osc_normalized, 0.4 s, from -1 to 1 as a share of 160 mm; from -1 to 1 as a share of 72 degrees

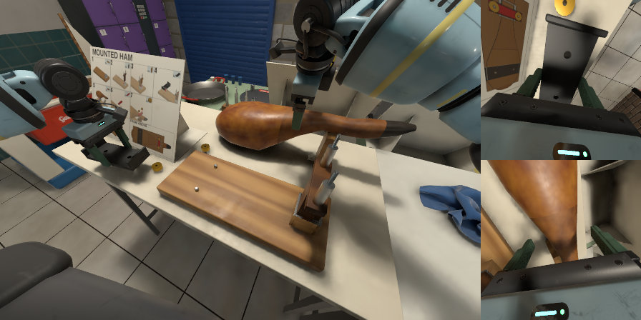R 653 -41 175, 36 -9 -93, 91 -19 38, 110. L 475 465 55, 0 0 -100, -100 6 0, 69. Base. Head 14 45. Camera 219 20 380, 69 17 -70, 25 -97 0

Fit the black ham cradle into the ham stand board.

[0.000, 0.000, 0.000, 0.000, 0.000, 0.000, -0.99, -0.044, -0.453, 0.265, 0.001, -0.004, 0.363, -0.08, 0.000, 0.000, 0.000, 0.000, 0.000]
